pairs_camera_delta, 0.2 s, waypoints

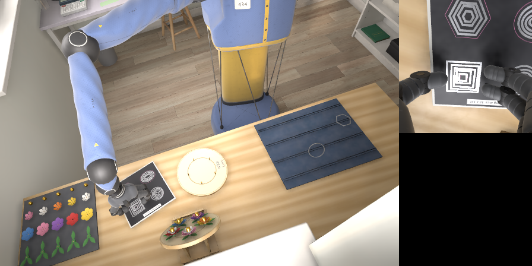R -275 303 1089, 13 51 85, 83 -53 19, 53, tips 0 -38 162, 15 37 164, -15 37 164. Base. Camera 1848, -13 -52 -84

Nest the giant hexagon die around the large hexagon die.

position x=+21 y=-18 z=-10 rotation rx=+0.0 ry=-0.2 rz=-0.5 grip=-1 thumb thumb_x=+0 thumb_y=+0 thumb_z=+0 index index_x=+0 index_y=-1 index_z=+0 middle middle_x=+0 middle_y=+0 middle_z=+0 | base forward=+0 left=+0 turn_left=+0.0
